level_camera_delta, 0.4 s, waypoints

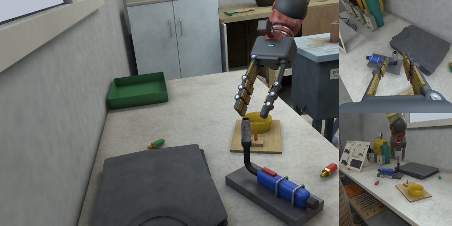R 157 299 671, -48 67 -58, -77 1 64, 46. Camera 1264, -5 40 92, 99 12 0

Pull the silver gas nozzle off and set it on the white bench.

R481527475500500501500
